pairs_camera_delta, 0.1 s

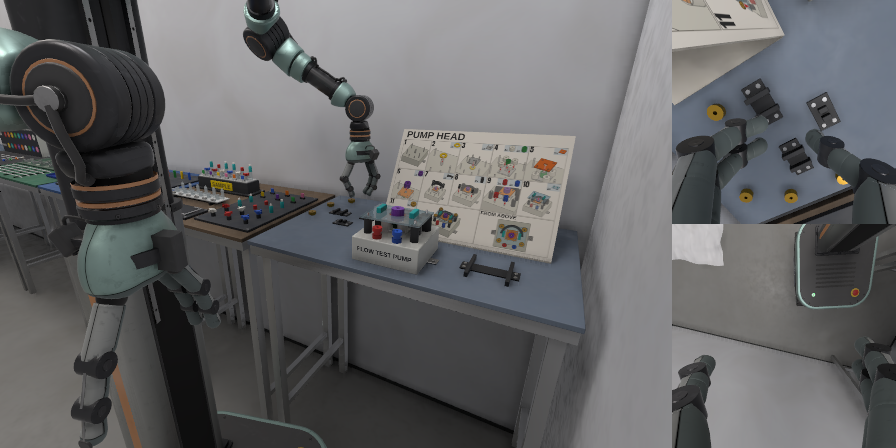R -168 128 338, 1 94 35, 23 -35 91, 126, tips 0 -75 146, 12 74 147, -12 74 147. L 73 -99 1056, 3 94 34, -89 18 -41, 35, tips 0 29 145, 12 -23 146, -12 -23 146. Base. Camera 374, -2 -94 -35

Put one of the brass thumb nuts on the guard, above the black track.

R: position x=+0 y=+0 z=+0 rotation rx=+0.1 ry=+0.0 rz=+0.0 | L: position x=+5 y=-4 z=+39 rotation rx=-0.4 ry=-8.3 rz=-3.6 grip=-1 thumb thumb_x=+0 thumb_y=+0 thumb_z=+1 index index_x=+0 index_y=-1 index_z=+0 middle middle_x=+0 middle_y=-1 middle_z=+0
